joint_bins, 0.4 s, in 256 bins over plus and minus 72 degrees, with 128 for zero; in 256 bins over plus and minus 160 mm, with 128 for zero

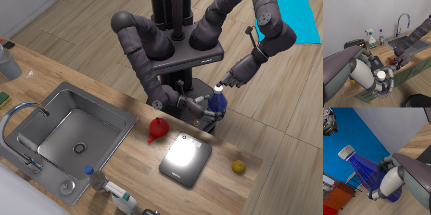R joints 4 35 0 109 103 50 -70, 583 27 137, -4 98 -19, 100 4 1, 69, tips 14 2 140, 21 86 140, 4 87 141, -12 89 136, -27 86 121. L joints -14 27 4 68 25 73 -32, 584 31 311, -36 -34 -87, -62 78 -5, 40, tips 15 -3 140, 15 -81 141, 7 -35 80, -9 -32 70, -22 -31 62. Torso joints 538. Camera 1186 -292 1109, -56 6 -83, 23 97 -9

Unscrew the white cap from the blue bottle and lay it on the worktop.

126 134 127 114 106 137 147 122 128 128 128 128 128 128 128 128 128 128 128 128 128 128 128 124 138 139 114 112 146 86 89 128 128 128 128 128 128 128 128 128 128 128 128 128 128 128 128
